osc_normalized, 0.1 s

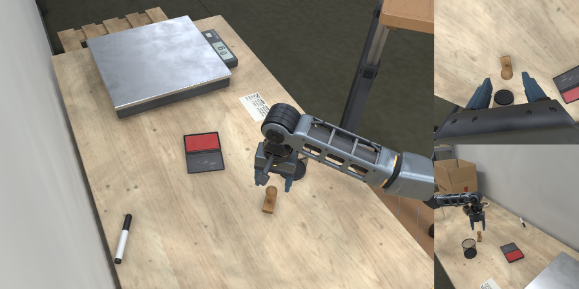R 704 -433 104, -6 1 -100, 7 -100 -1, 65. Camera 1348 -342 954, -63 -24 -74, -35 94 0

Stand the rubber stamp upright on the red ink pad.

[-0.007, -0.002, -0.022, 0.000, 0.000, 0.000, -0.37]
